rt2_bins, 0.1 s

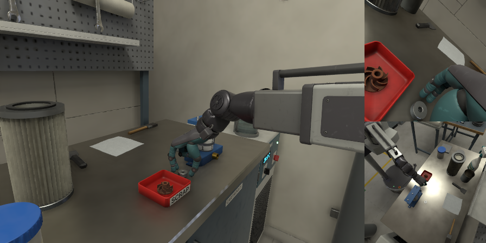R 694 -84 22, 0 0 -100, 98 19 0, 40, tips 15 20 122, 24 75 123, 6 75 123, -9 31 79, -19 32 71. Base. Camera 330 340 319, 64 -72 -26, -74 -67 4

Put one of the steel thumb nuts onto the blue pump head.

0 128 128 127 128 128 128 175 128 131 128 128 125 128 128 125 128 128 128 128 128 128 128 128 128 128
